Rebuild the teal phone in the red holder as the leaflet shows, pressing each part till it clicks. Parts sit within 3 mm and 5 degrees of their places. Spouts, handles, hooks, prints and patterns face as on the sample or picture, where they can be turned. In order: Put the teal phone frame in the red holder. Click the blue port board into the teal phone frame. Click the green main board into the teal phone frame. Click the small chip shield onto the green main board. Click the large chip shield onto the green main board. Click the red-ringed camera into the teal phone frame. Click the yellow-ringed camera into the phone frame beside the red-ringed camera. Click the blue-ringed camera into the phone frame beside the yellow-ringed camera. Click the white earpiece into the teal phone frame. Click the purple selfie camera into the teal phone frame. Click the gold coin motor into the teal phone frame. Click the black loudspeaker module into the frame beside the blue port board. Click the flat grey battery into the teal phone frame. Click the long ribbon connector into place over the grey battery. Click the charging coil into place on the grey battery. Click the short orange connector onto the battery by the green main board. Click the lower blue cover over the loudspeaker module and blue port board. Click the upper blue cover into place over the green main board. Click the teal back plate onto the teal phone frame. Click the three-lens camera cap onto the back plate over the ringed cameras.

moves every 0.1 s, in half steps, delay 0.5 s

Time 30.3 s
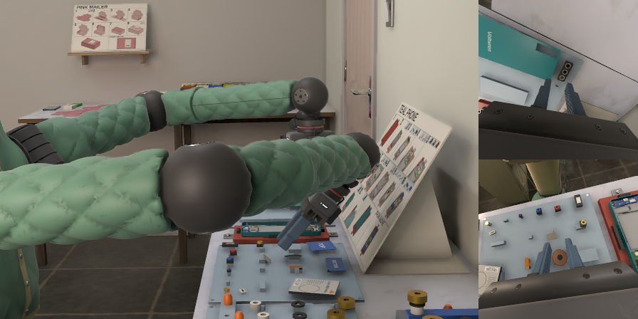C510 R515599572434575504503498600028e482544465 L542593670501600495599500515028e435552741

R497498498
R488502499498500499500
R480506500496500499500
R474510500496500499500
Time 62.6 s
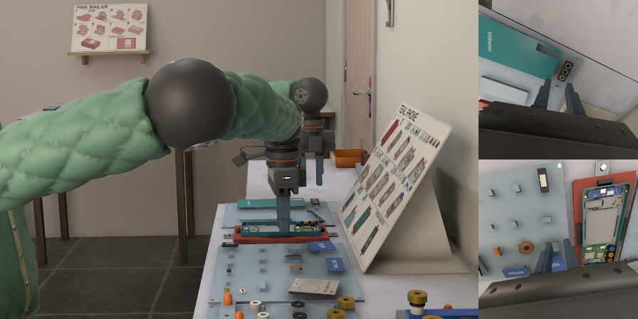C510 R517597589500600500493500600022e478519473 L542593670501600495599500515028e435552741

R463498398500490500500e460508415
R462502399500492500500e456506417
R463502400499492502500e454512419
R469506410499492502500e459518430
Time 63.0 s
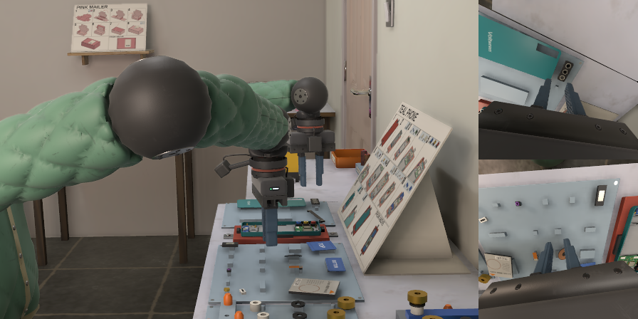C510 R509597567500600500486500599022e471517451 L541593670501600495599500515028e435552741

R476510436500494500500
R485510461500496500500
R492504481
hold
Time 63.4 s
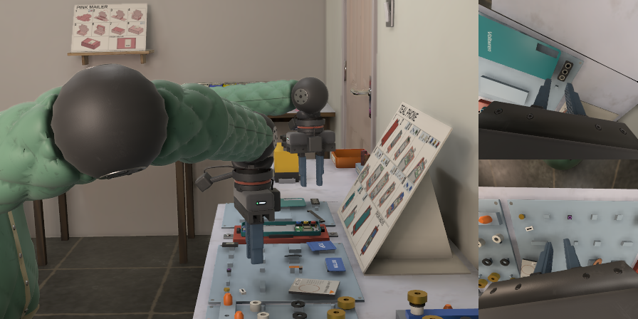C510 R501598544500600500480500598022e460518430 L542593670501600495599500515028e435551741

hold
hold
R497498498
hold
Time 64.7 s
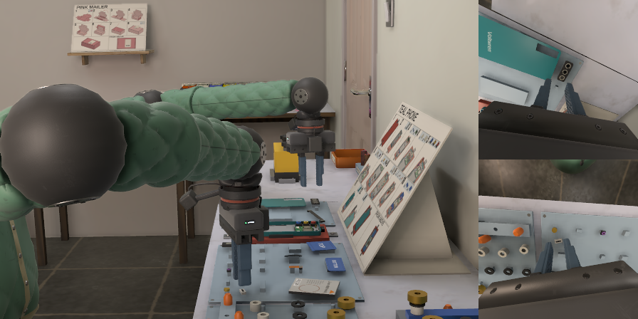C510 R496603532500600500475500597022e451522416 L542593670501600495599500515028e435551741

R497498498500502500491
hold
hold
hold
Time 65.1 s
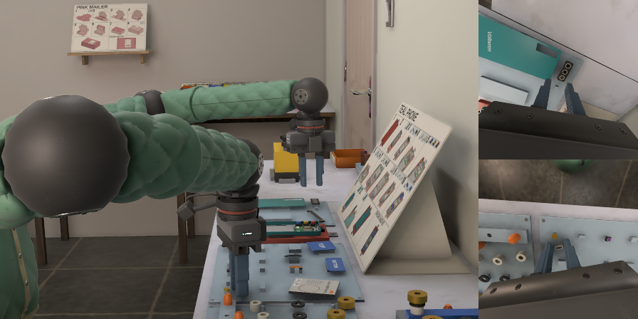C510 R495606532500600500475500597022e452524415 L542593670501600495599500515028e435552741

hold
hold
hold
R498492499
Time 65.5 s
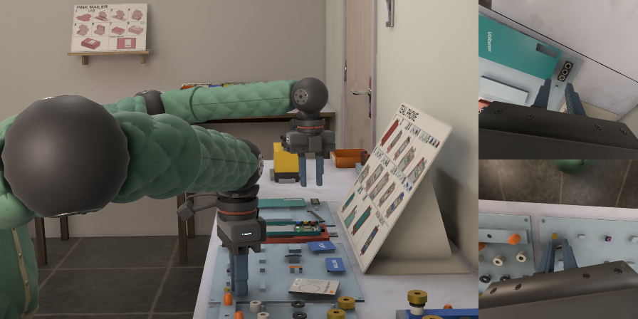C510 R495606531500600500476500597015e452525415 L542593670501600495599500515028e435552741

R500486503
R512478527500502500500e521486534
R525472555500506500500
R535474578498508499500
R541482588500508500500
R543488592501508498500e556498594
R544492593501510498500e554498600
R543492592501510498500e549504599
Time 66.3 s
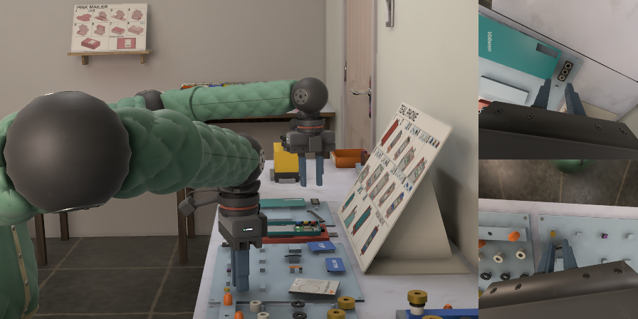C510 R496604534500600500477500597015e453523418 L541593670501600495599500515028e435552741

R541494593501510498500e547510600
R543496594501510498500e546516604
R544498593501510498500e541518603
R544498593501510498500e536518604
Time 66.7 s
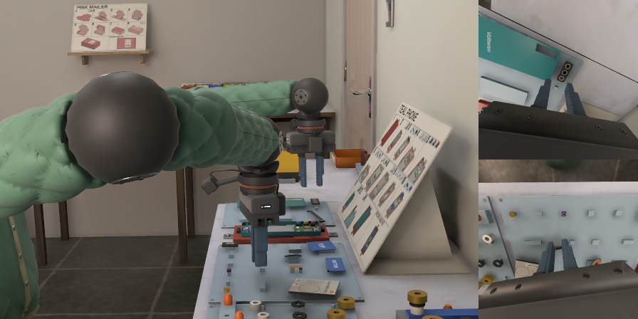C510 R506600553500600500483500599015e464520436 L542594671501600495599500515028e435552741

R543496592501508498500e530518605
R543496594501508498500e528522611
R544498593500510500500e524526612
R540500585500510500500e519526606
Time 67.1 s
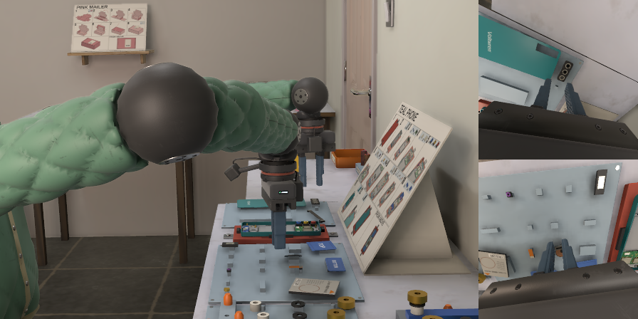C510 R516599573500600500491500600015e474520456 L542593670501600495599500515028e435552741

R538500578501508498500
R529500558501506498500
R517500536
R506498515500502497500
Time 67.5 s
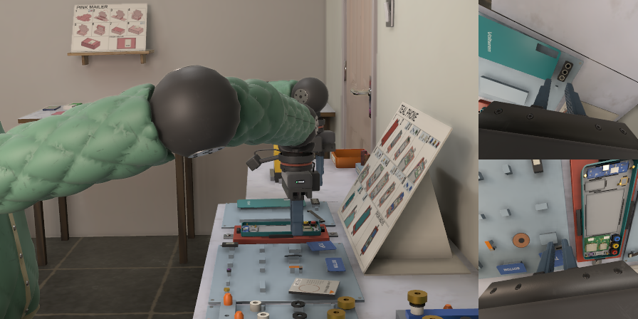C510 R526599594500600500498500600015e480522478 L542593670501600495599500515028e435552741

hold
R497496498501500498500
hold
hold
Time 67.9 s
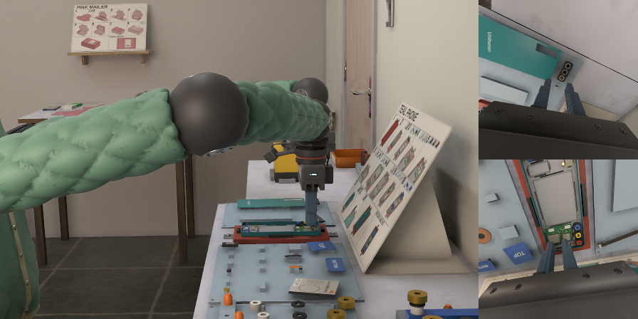C510 R535600611499600500504500600015e483526497 L542594671501600495599500515028e435551741

R498502499
R498506499
R498508499
R497506498
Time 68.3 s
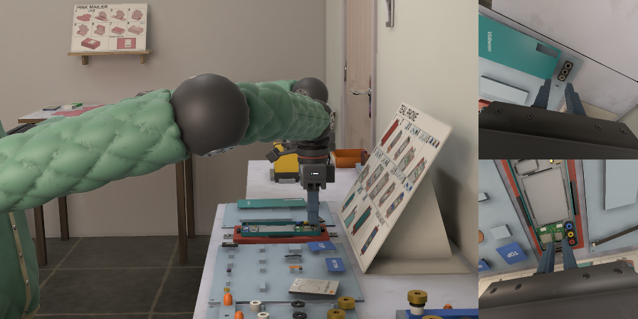C510 R536600613500600500505500600015e483526499 L542593670501600495599500515028e435551741

R497502498
R498498499500500500504
hold
hold
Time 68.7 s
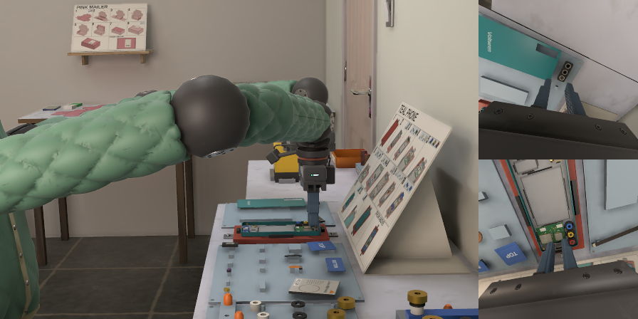C510 R536601614500600500505500600015e483526499 L542593671501600495599500515028e435551741

hold
hold
hold
hold
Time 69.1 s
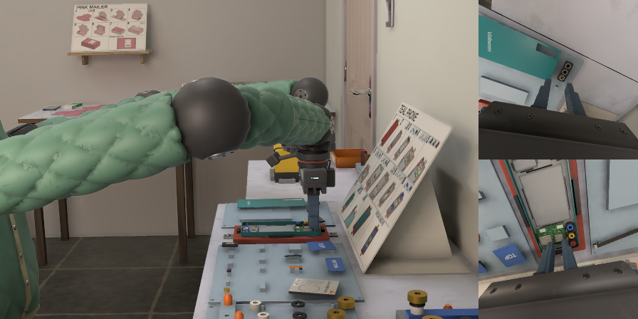C510 R536602613500600500505500600015e483527499 L542593670501600495599500515028e435551741

hold
hold
hold
R498494499
R498490499500500500481
hold
hold
R498498499
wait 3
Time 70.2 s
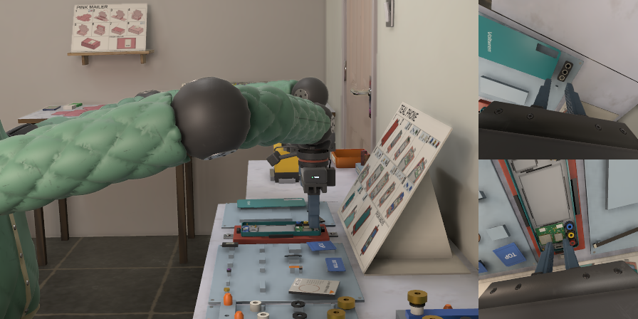C510 R536602614500600500505500600015e483527499 L542593670501600495599500515028e435551741

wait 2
R497502498
R497510498
R498516499
R498518499
R498520499
hold
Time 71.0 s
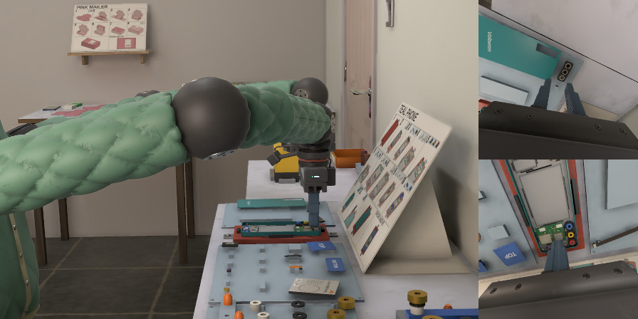C510 R536602614500600500505500600000e483527500 L542593670501600495599500515028e435551741

hold
hold
R498500499
R495480494
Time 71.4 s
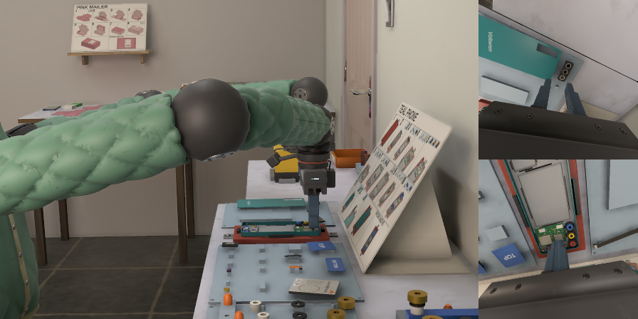C510 R536603613500600500505500600000e483528500 L541593670501600495599500515028e435551741

R480470474
R460466451501500498514
R446472433e491476437
R440480420e488478427
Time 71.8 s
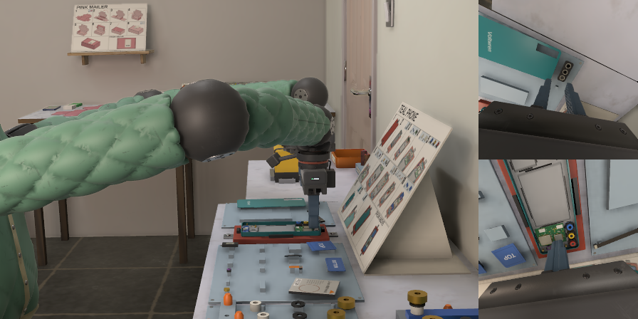C510 R536603613500600500505500600000e483528500 L541593670501600495599500515028e436551741

R439490419e488488425
R440494418e485492422
R440496420e484496426
R439496419e481496427
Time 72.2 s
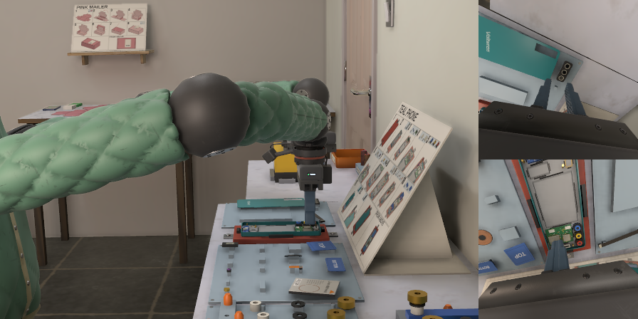C510 R532599608500600500505500600000e482524492 L542594670501600495599500515028e436551741

R439496419e478496427
R437498415e475498425
R438500416e472500425
R440500418499498502500e470500428
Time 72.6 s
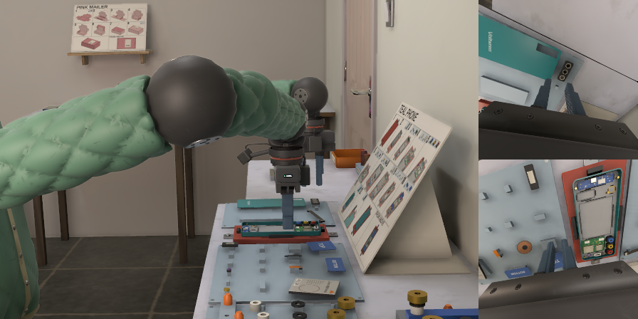C510 R519596591501600500504500600014e478518473 L542593670501600495599500515028e435551741

R442502422e470504431
R449502432e473506441
R461504449e480508457
R475504470e492508478
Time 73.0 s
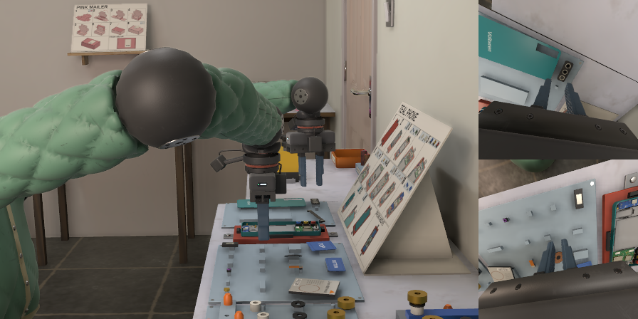C510 R506596574501600500505500600014e471515454 L542593670501600495599500515028e435551741

R487502485
hold
hold
hold
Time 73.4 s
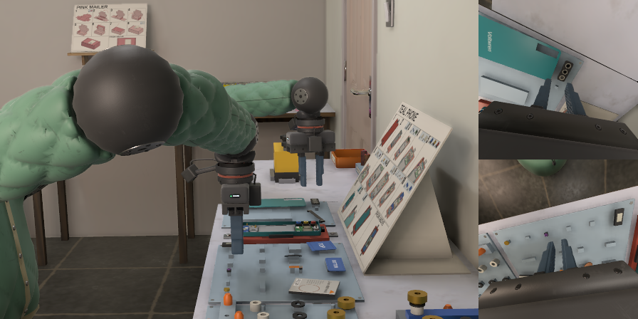C510 R494597557500600500504500600014e463514437 L542593670501600495599500515028e435552741

R491512498
R486528499
R490526500
R496516499
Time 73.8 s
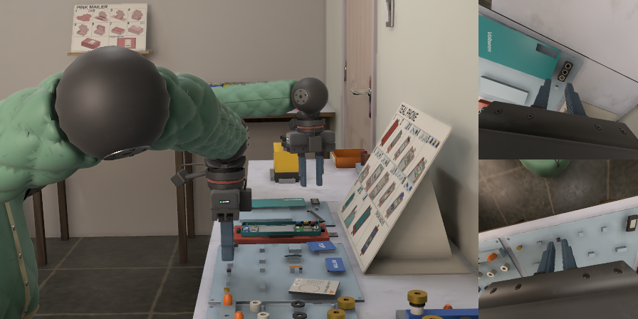C510 R491598553500600500504500600014e460514434 L542593671501600495599500515028e435552741

hold
hold
R497498500500500500494
hold
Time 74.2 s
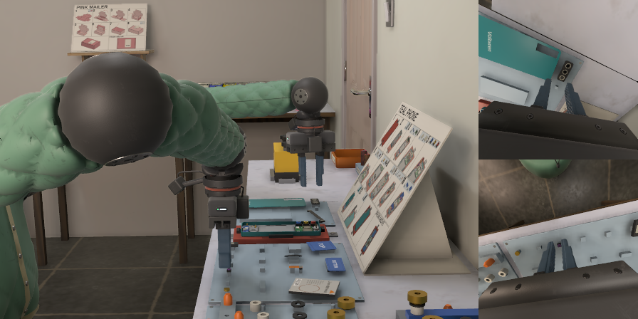C510 R489602553500600500504500600014e461516434 L542593670501600495599500515028e435552741

R498498499
hold
hold
hold
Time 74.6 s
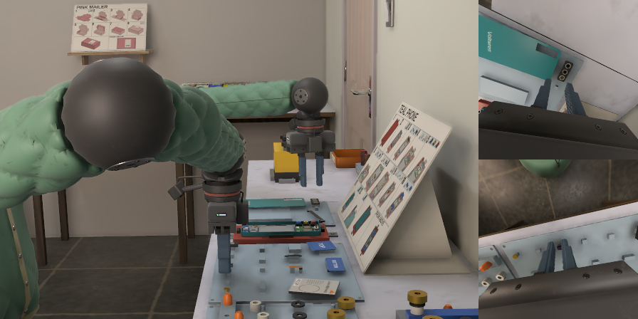C510 R489604553500600500504500600014e462517434 L542593670501600495599500515028e435552741

R497492498
R500484503
R520478526
R541476552e532498560
R557480570e540500579
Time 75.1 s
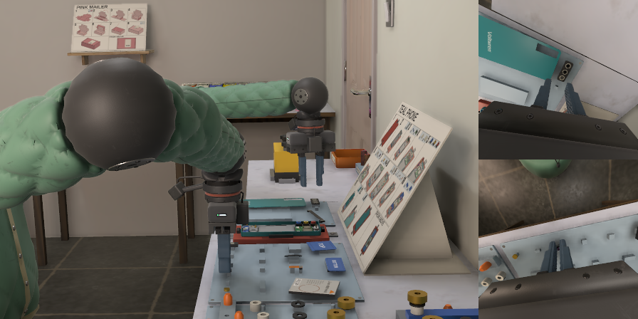C510 R489604553500600500504500600007e462517434 L542593670501600495599500515028e435552741

R564484580e544508587
R566490582e544516590
R567492583e542518596
R567494583e539522599
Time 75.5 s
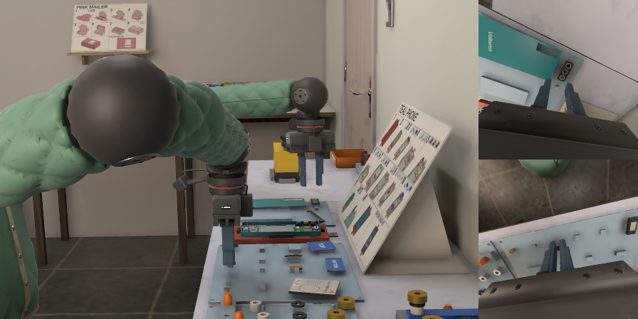C510 R492601557500600500504500600007e463516436 L541593670501600495599500515028e435552741

R567496583501502498500e535526598
R567498583e533528601
R567500583
R564500578
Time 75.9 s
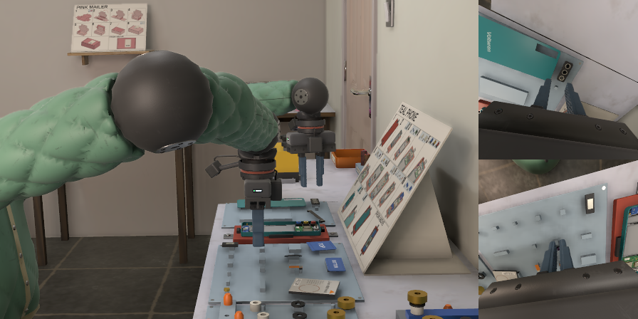C510 R507598575499600499504501600007e471516453 L542593671501600495599500515028e435551741

R559502574
R544504554
R527504534
R513500513
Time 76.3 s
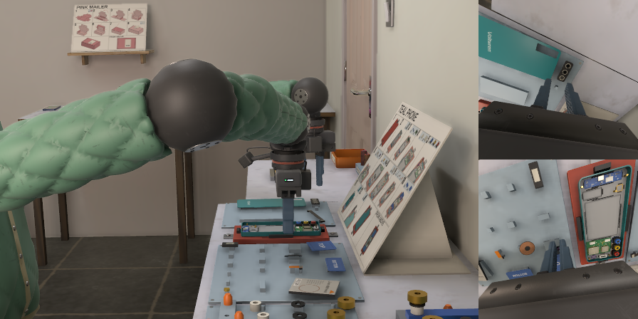C510 R522598593499600500505500600007e478519474 L542593670501600495599500515028e435552741

R502498501
hold
hold
R498502499
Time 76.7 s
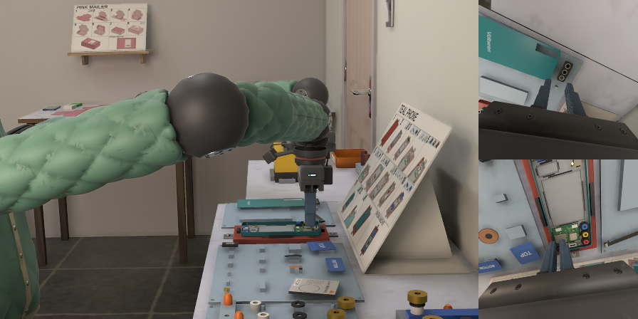C510 R534600608499600500505500600007e482525492 L542594671501600495599500515028e435551741

R497506500
R497508500
R498506499
R497504498
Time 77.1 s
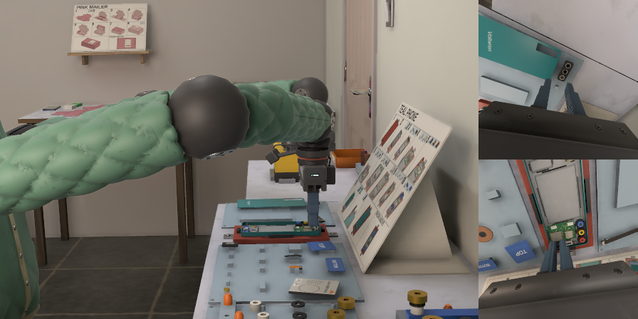C510 R535600608500600500505500600007e483526494 L542593670501600495599500515028e435551741

R497500498500500500503
hold
hold
hold
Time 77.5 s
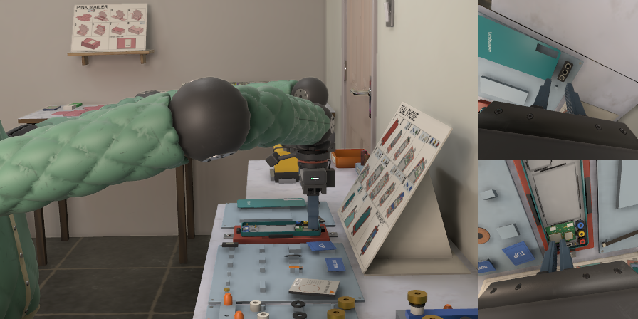C510 R535602609500600500505500600007e483527494 L542593671501600495599500515028e435551741

hold
hold
R498494499
R498492499501500498490
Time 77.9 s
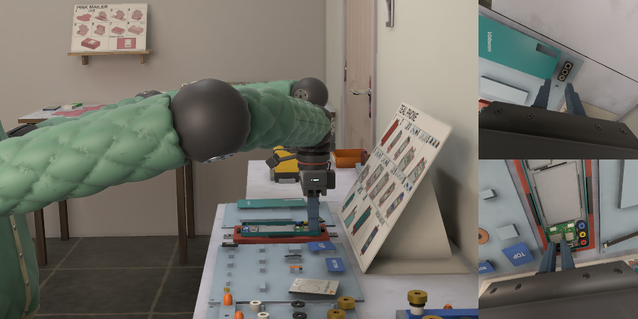C510 R535602609500600500505500600010e483527494 L542593670501600495599500515028e435551741

R500492500
R501494498
hold
hold
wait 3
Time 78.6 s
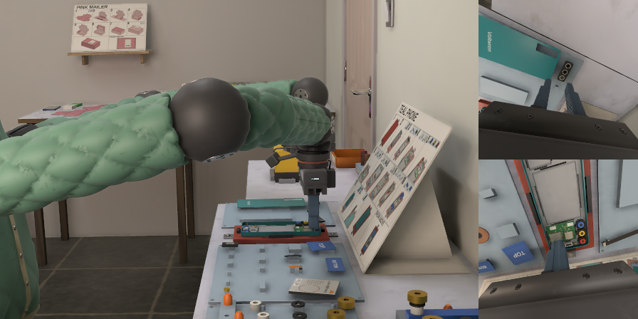C510 R536602609500600500505500600000e483527494 L542593670501600495599500515028e435551741

R498502499
R498508499
R497514500e505516519
R497518500e505516519
R497520500
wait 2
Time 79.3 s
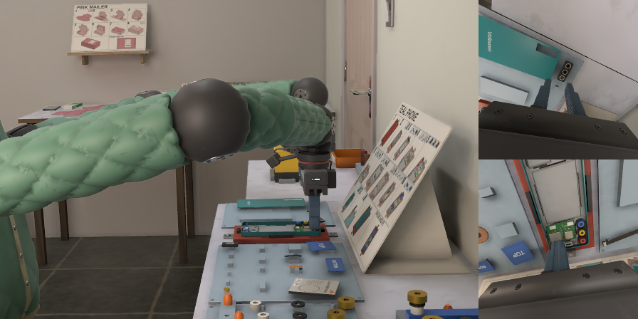C510 R536602609500600500505500600000e483527494 L542593670501600495599500515028e435551741

hold
R497500500
R494482495499502502500
R482472471500512500500
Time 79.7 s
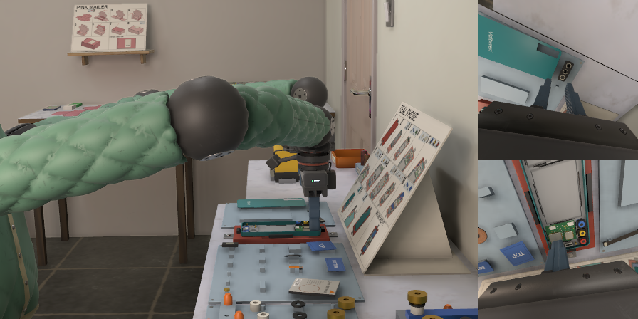C510 R536603609501600500505500600000e483527495 L541593670501600495599500515028e436551741

R467468444501524498516
R458474427502532501500
R453482418502536501500e486478431
R454490416500538500500e480472431
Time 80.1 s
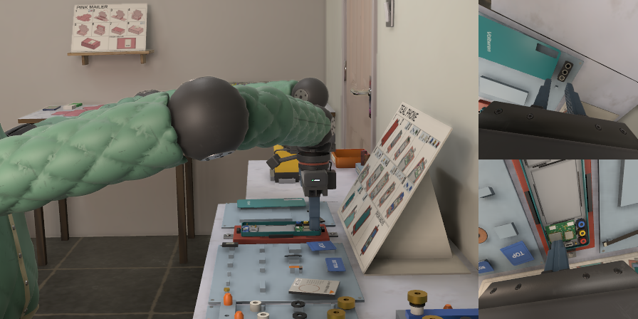C510 R536602609500600500505500600000e483527495 L542594670501600495599500515028e436551741

R454492419500538500500
R453494418499538502500
R452494415499538502500
R453496418500536500500e473484433
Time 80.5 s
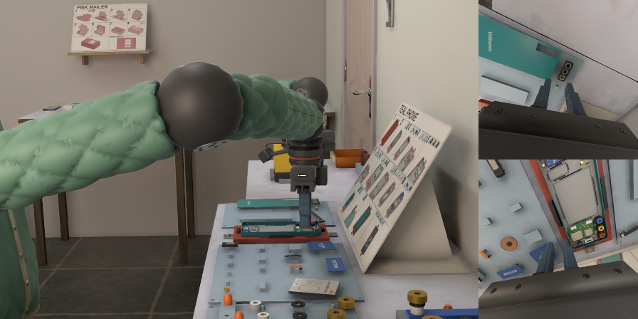C510 R529597596500600500524500597016e480521483 L541593670501600495599500515028e435551741

R452496415500538500500e469482433
R453498418500538503500e468484434
R454498416500538503500e463486433
R454498419500536500500e464490436
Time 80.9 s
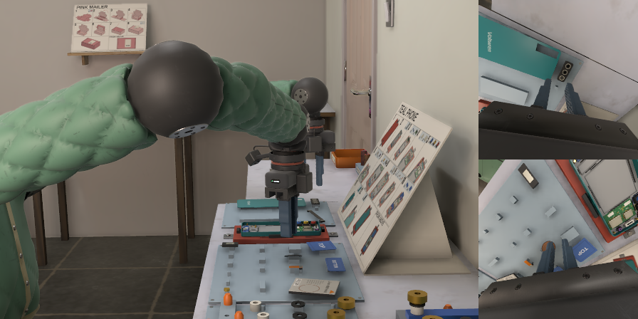C510 R519597579501600500551500586016e474514465 L542593671501600495599500515028e435552741

R453498418500536500500e459488435
R452498415500538500500
R452500415499538502500
R456500423499534502500
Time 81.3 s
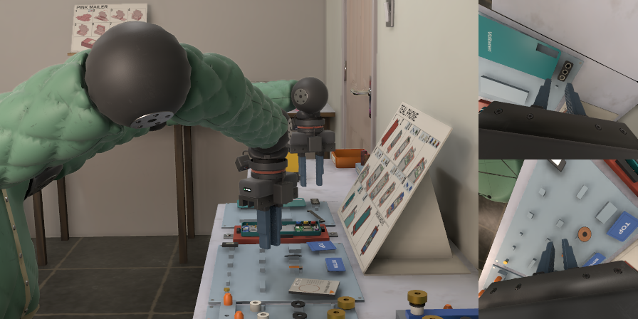C510 R509596560500600500573500568016e465508448 L542593670501600495599500515028e435551741

R458502427500532500500e457494448
R469504445500524500500
R479504466499516502500
R489502484499508502500
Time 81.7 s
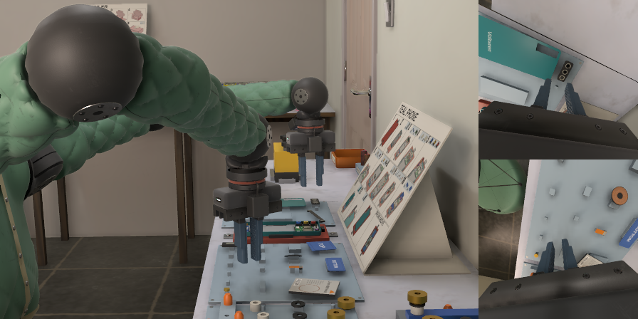C510 R499597542501600501589499545016e454504432 L542593670501600495599500515028e435552741

hold
hold
hold
R496506502500494500500
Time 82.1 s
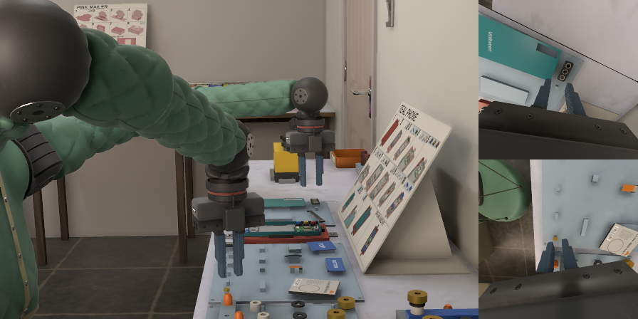C510 R491598529500600500597500525016e443502419 L541593670501600495599500515028e435552741

R496514505500488500500
R498518506500486500500
R497518508501488498500
R496514505501492498500
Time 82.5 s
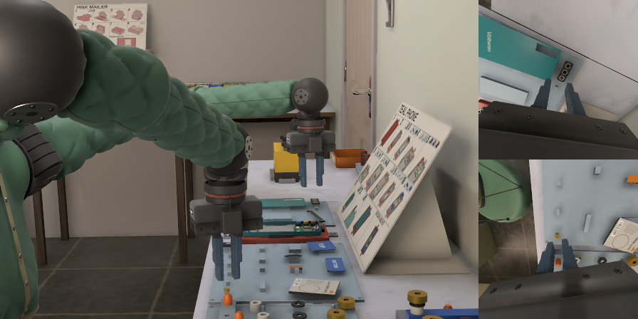C510 R490598528500600500597500523016e442502418 L542594670501600495599500515028e435552741

R497508500
R497504498500500500500
hold
R498498499
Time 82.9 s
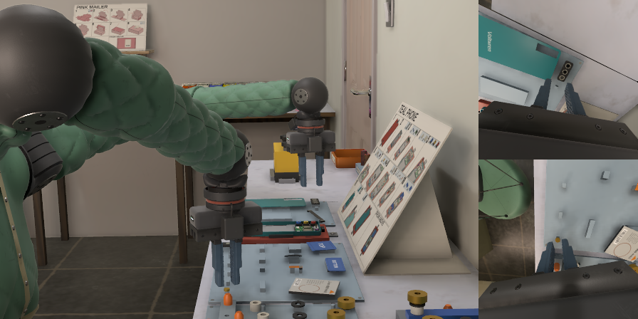C510 R490602529500600500595500531016e444504419 L542593670501600495599500515028e435552741

R498498499500500500493
hold
hold
hold
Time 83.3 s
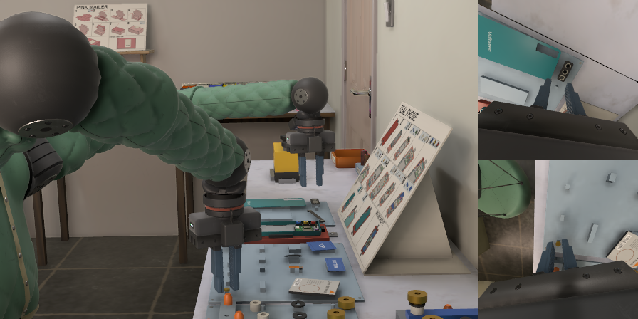C510 R490604529500600500595500533016e445505419 L542593670501600495599500515028e435552741

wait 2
R498492499
R499484504
R503480532500504500500e521488534
R506478563500508500500e538482562
R511480590500510500500e552484583
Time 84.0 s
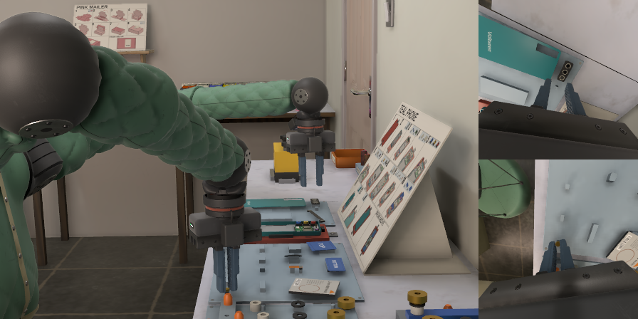C510 R490604529500600500595500533009e445506419 L542593670501600495599500515028e435552741

R513484601500512500500e556488594
R513490604501512498500e555492599
R513492601501512498500e552498599
R513494601500512500500e550502602
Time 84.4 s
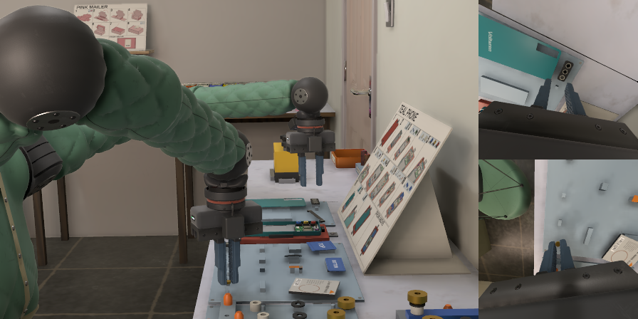C510 R491601534500600500595500531009e446504422 L541593670501600495599500515028e435552741

R513496604500512500500e548506608
R513496604501514498500e542508606
R514496605501514498500e537510605
R514498605501512498500e534514605
